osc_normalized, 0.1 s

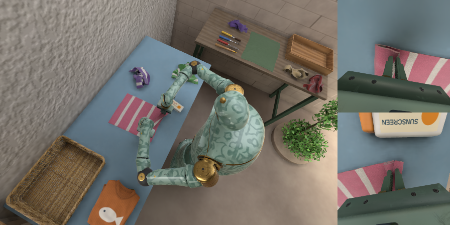R 431 -105 27, 0 0 -100, -100 0 0, 8. L 467 110 24, 0 0 -100, 100 0 0, 8. Base. Camera 295 417 1148, 8 -43 -90, -90 -42 12

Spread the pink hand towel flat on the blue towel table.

[-0.029, 0.001, -0.002, 0.000, 0.000, 0.000, 0.83, -0.025, 0.001, -0.002, 0.000, 0.000, 0.000, 0.84, 0.000, 0.000, 0.000]
